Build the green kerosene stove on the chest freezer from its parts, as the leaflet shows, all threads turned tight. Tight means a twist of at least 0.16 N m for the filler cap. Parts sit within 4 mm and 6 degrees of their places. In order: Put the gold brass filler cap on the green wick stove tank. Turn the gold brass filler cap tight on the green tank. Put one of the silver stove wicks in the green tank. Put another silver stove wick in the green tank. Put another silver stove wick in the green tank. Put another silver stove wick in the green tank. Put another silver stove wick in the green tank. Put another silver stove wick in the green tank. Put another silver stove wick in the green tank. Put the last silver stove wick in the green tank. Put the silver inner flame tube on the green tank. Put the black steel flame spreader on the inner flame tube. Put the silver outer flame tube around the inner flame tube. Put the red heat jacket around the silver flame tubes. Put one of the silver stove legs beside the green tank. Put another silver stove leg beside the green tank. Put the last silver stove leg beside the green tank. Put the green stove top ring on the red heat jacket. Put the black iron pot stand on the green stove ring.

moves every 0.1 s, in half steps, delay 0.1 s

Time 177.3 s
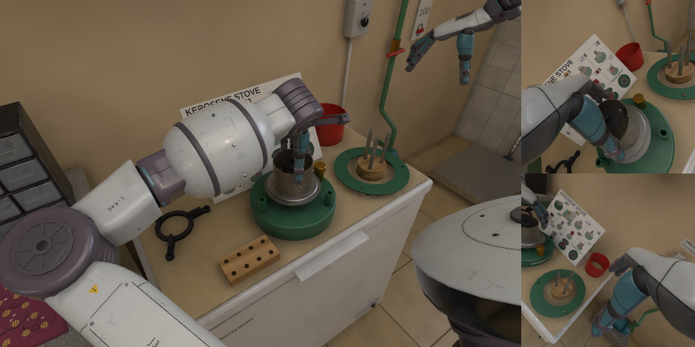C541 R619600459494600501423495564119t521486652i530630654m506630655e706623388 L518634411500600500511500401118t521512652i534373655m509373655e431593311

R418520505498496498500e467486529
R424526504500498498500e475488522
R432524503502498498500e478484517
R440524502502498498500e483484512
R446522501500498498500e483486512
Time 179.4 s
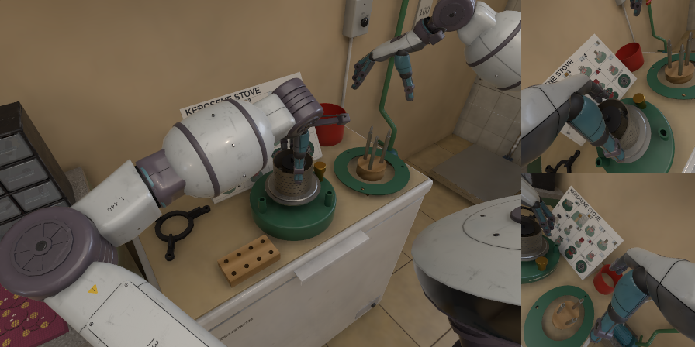C541 R585612460500600500420500559119t522479649i530634652m506636652e692616399 L517634411500600500511500401118t521512652i534373655m509373655e431593311

Rt498486486i500515484m500512488
Rt500494492i500508490m500510490
Rm500506495
hold
R495502509t500503502i500496504m500497504 L500494500
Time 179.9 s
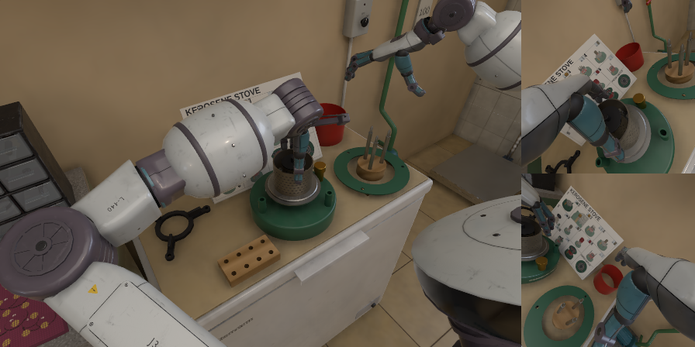C541 R585612460500600500420500559119t521456630i530659631m506659632e692616399 L517634411500600500511500401118t521512652i534373655m509373655e431593311

R483506526t500505504i500495505 L500480500
R468518547t500505504i500495505m500495505 L496462497
R452540565t500504505i500495505m500495505 L482440486
R444560578t500504505i500496504m500496504e448510533 L468424472
R440570581500500500500i500498501m500499500 L454414460500498500500
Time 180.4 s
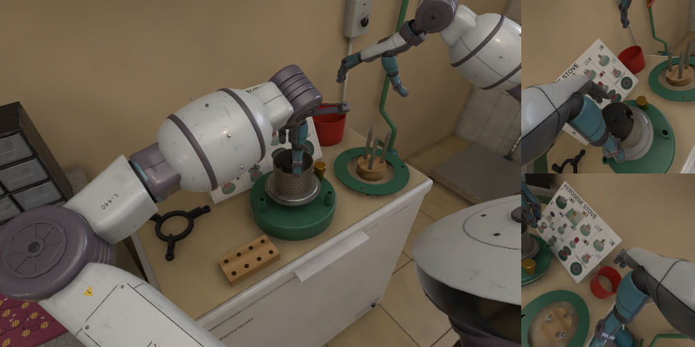C541 R578617470500600500419500559119t522462636i530653638m506653639e686617403 L515625409500600500511500401118t521512652i534373655m509373655e431590309

R442568578t500506503i500494503m500497501 L447414452e482470442
R442572578t500500501i500499501m500499501 L441418447e477474430
R442572580t500501500i500498501m500499501 L436426444498498500500
R444572580t500505503i500496502m500497501 L429436437
R447570574t500499500i500501499m501500500 L422454432
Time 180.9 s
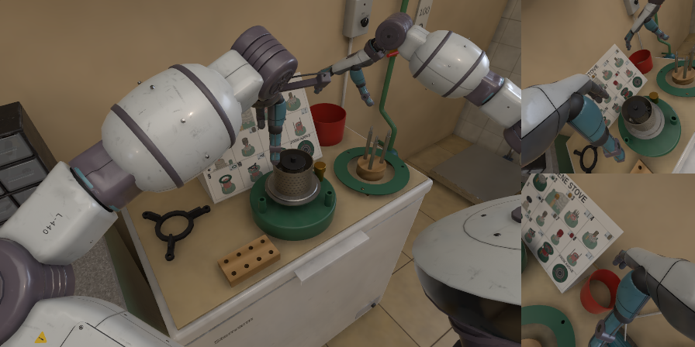C541 R565633488500600499419501559119t522465639i530649640m506651640e670621412 L503607397500600500512500401118t521512652i534373655m509373655e426584294

R456562562m500501500e446514519 L418472428500498500500e466518410
R466546545i500504498 L416488426e463542416
R480530529 L415498424e465552418
R490518515 L415504422498498500500
L413506425
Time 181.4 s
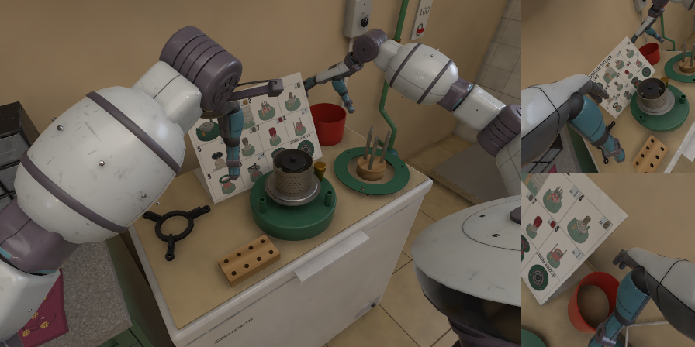C541 R555646502500600499419501559119t522465639i530651639m506651640e658625417 L483600379500600501514501401118t521512652i534373655m509373655e417592273

R500502502 L420508428
L432506440e487530419
L450504454498498500500e494518440
L468504472e496510458
L482504484
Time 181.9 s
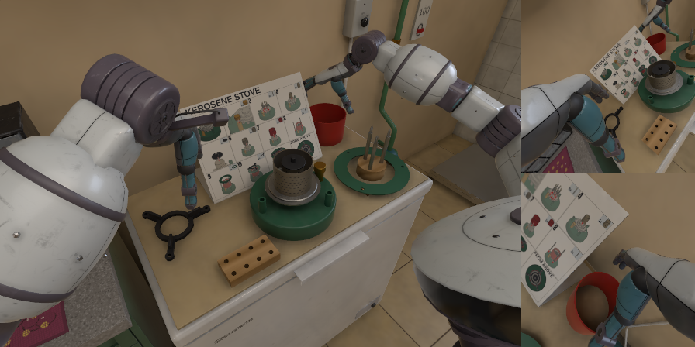C541 R555647503500600500419500559119t522464639i530651639m506651640e657626417 L464602362500600501515501401118t521512652i534373655m509373655e413600251

hold
L498500498
hold
hold
R504510497
R506520497
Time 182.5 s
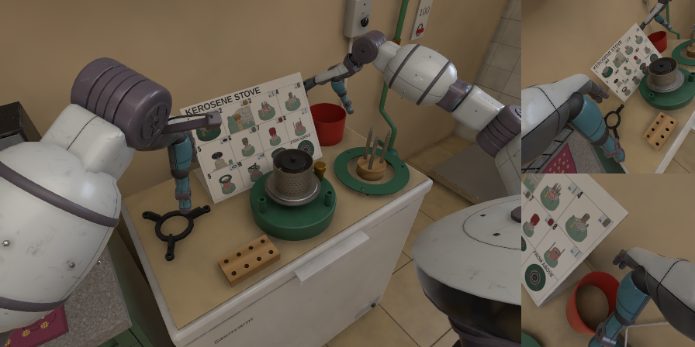C541 R555648503500600500420500559119t522464639i530651639m506651640e657626417 L462602361500600500515500401118t521512652i534373655m509373655e413601248

R504532499
R500534502
R500532500
R500522500
R500510500
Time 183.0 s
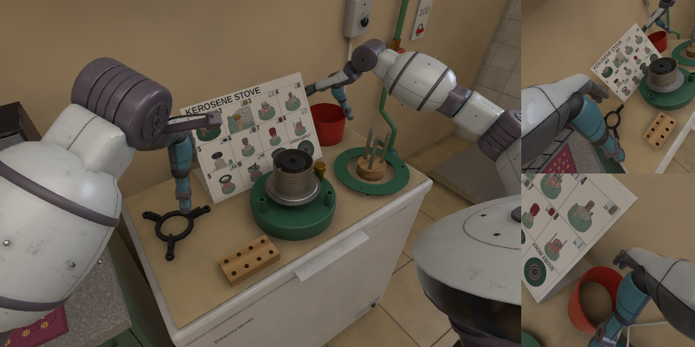C541 R555654503500600500420500559119t522464639i530651639m506651640e659629416 L462602361500600500515500401118t521512652i534373655m509373655e413601248

hold
hold
R500502500t500502501i500499502m500498502
Rt500506503i500495504m500495504
R500504500i500494504m500495504
Rt500503502i500493505m500495504
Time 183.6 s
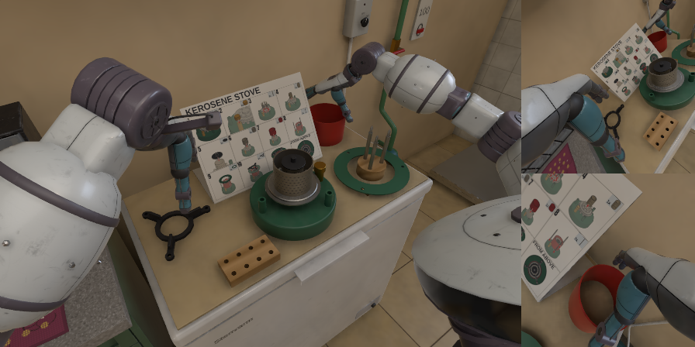C541 R555656503500600500420500559119t522466640i530649641m506649642e659630416 L462602361500600500515500401118t521512652i534373655m509373655e413601248

R500502500t500501500m500495504
R500502500i500496504m500495504
R500504500t500502501i500495504m500494504
Rt500504503i500494504m500494504
Rt500505503i500492504m500494503
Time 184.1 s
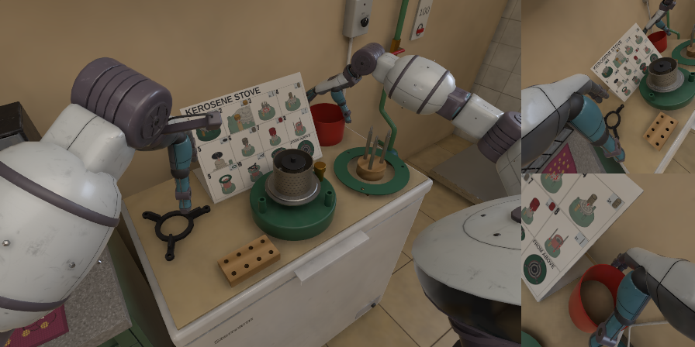C541 R555657503500600500420500559119t522471642i530641647m506641649e659630416 L462602361500600500515500401118t521512652i534373655m509373655e413601248

Rt500505503i500497501m500494503
Rt500499499m500495503
Rt500504501i500494502m500499500
Rt500512504i500488504m500497499
R500490500t500521507i500484506m500494500
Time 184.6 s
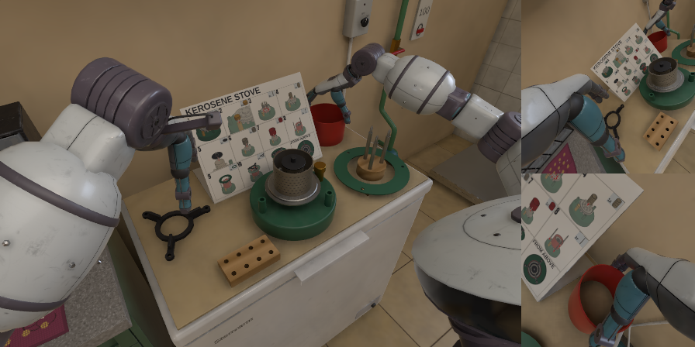C541 R555657503500600500420500559119t522473644i530637649m506635653e659630416 L462602361500600500515500401118t521512652i534373655m509373655e413601248

R500472500t500522507i500482506m500492501
R498440500i499481506
R500406500t499519505m500491501e483456506
R500380498e477442507
R500374500e473440506
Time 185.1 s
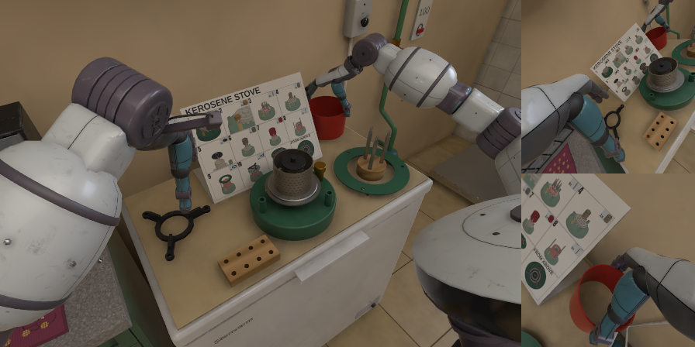C541 R555650503500600500419500559119t522477646i530638650m506636651e657626417 L462602361500600500515500401118t521512652i534373655m509373655e413601248

R498376500e465442507
R500380502500502498500e462440505
R500378500e460434503
R500378500e459434497
R499376496e459432495
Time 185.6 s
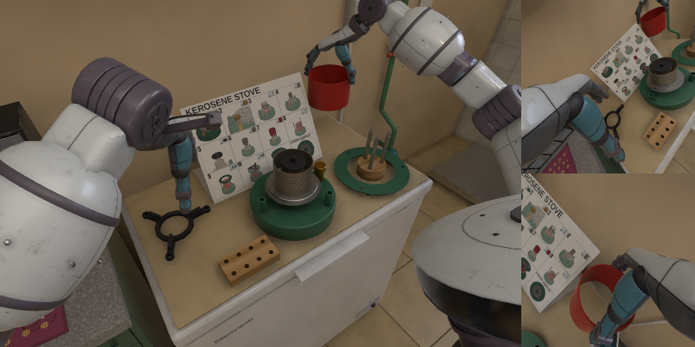C541 R555619503500600499420500560119t522477647i530638649m505636651e649611418 L462602361500600500515500401118t521512652i534373655m509373655e413601248

R499378490e459430493
R496386472e470438490
R495398448502502500500e494450489
R496420422t499518505i499479506m501490502e521472489
R497444400e539486491
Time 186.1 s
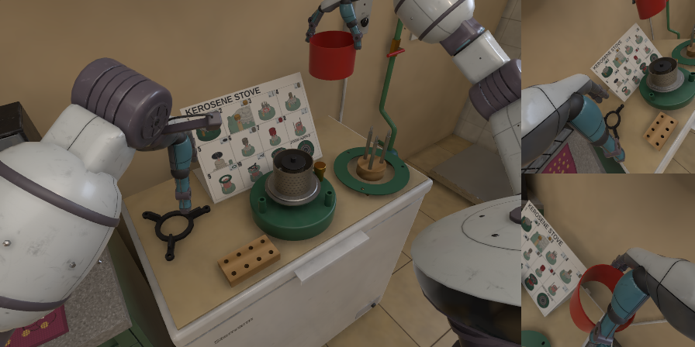C541 R555588498500600499420500560119t522477647i530638649m505636651e641595416 L462602361500600500515500401118t521512652i534373655m509373655e413601248

R497472387e553500489
R493488382498500500500e555508489
R488500381e549508489
R484502381
R474500382
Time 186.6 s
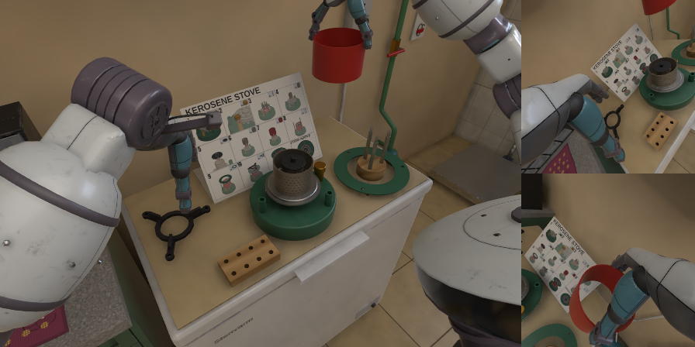C541 R553580470500600501421499561119t522476646i530637650m506635652e654595413 L462602361500600500515500401118t521512652i534373655m509373655e413601248

R464498384498500500500
R453500387t498518504m501491501
R444502394e482482500
R432500400
R425500405498502500500
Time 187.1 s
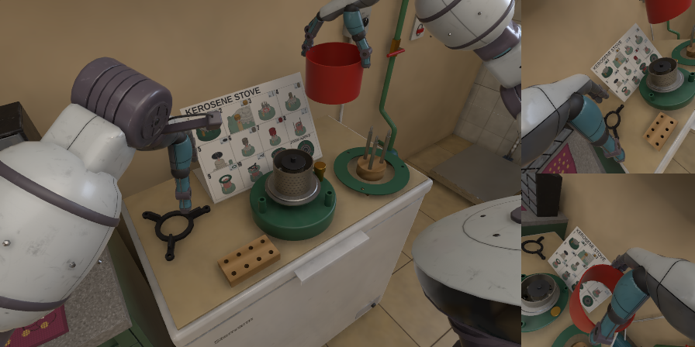C541 R544580442500600501421499561119t522477647i530637650m506635652e655594413 L462602361500600500515500401118t521512652i534373655m509373655e413601248

R421504408
R420510410e442478506
R424528415e448484505
R433552424498500500500e459500507
R450580442e475522511
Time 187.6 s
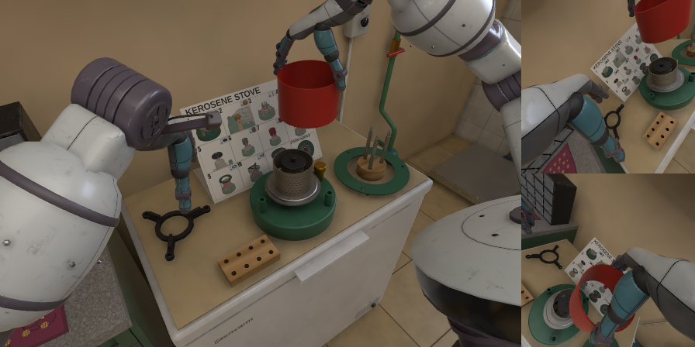C541 R525582419500600501422500562119t522477647i530638650m506636651e643588414 L462602361500600500515500401118t521512652i534373655m509373655e413601249

R469602462e492540513
R485614482e510552513
R495618495t498516504i498480506m501490502e520558512
R500608498
R502590498
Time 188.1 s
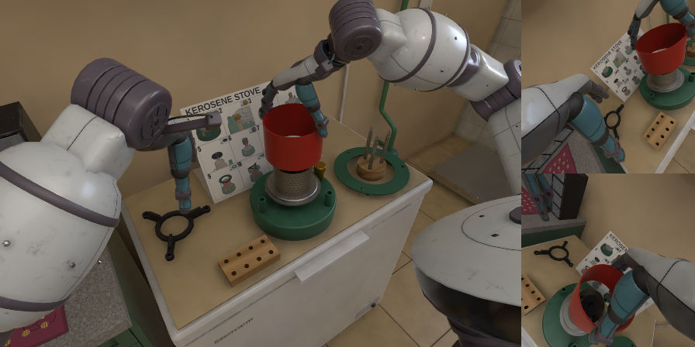C541 R517607410500600500422500562119t522477647i530638650m506636651e641598417 L462602361500600500515500401118t521512652i534373655m509373655e413601248

R502566498
R500544500i498479506
R500522500500502500500
hold
R500500500
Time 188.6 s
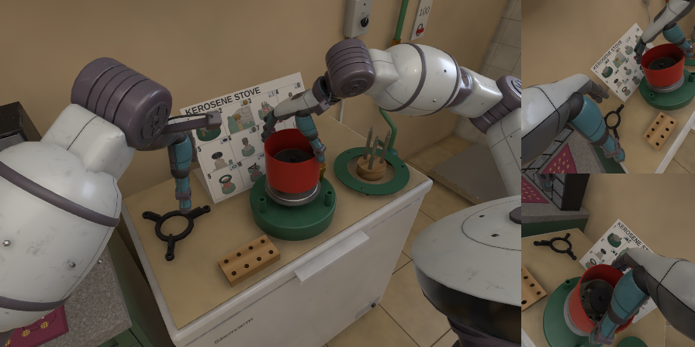C541 R517623410500600500422500563119t522477647i530638649m506636652e644607418 L462602361500600500515500401118t521512652i534373655m509373655e413601248

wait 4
Rt498515504i498478506
hold
hold
R501512496
R501526494
R501534496e510512501
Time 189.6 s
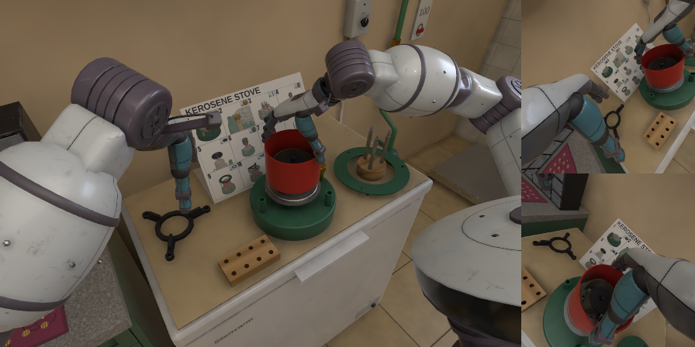C541 R517624410500600500422500563119t522476646i530637650m506635652e644607418 L462602361500600500515500401118t521512652i534373655m509373655e413601248

R500528500
R500520500
R500514498
R500510498
R500508500
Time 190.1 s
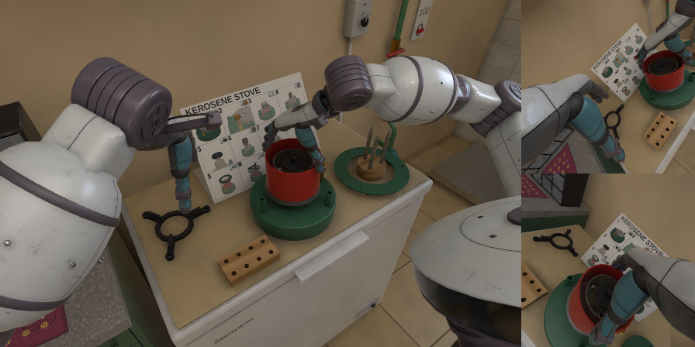C541 R517630409500600500422500563119t522476646i530637650m506635652e646610419 L462602361500600500515500401118t521512652i534373655m509373655e413602249

R500506500
R500508500
hold
Rt499514504
hold
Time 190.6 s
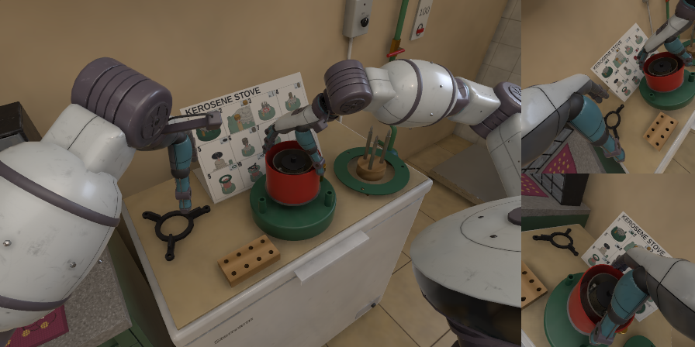C541 R517632409500600500422500563119t521476646i530637650m506635652e646611419 L462602361500600500515500401118t521512652i534373655m509373655e413602249

hold
Rt498507502i499490504m501495501
Rt500501500i500500501m500501500
R500500498t500499500i500500499
R500498500t500499499i500498500m500500499
Rt501499499i500498500m500500499
Rt499499499i500500499m500501499
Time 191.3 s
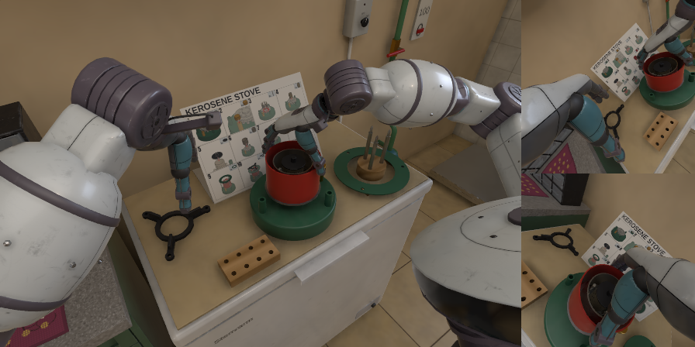C541 R517632409500600500422500563119t521474646i530639648m506637651e646611419 L462602361500600500515500401118t521512652i534373655m509373655e413602249

Rt507495496i500504496m500505496
Rt501492494i500509492m500510492
Rt498492495i500510492m500511492
Rt497495497i500506496m500507495
Rt500499499
